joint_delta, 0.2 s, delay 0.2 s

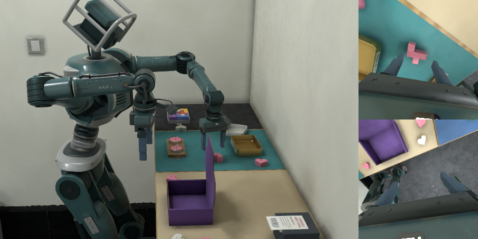R joints 33 117 -23 107 115 -95 6, 292 -497 301, 0 0 -100, 0 -100 0, 110. L joints 92 20 -106 86 -87 75 1, 484 62 70, -1 0 -100, -90 -43 0, 73. Torso joints 437. Base. Camera 511 -1891 929, -8 93 -36, 100 9 0

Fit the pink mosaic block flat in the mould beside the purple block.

L492499497495493492499500 B500500500
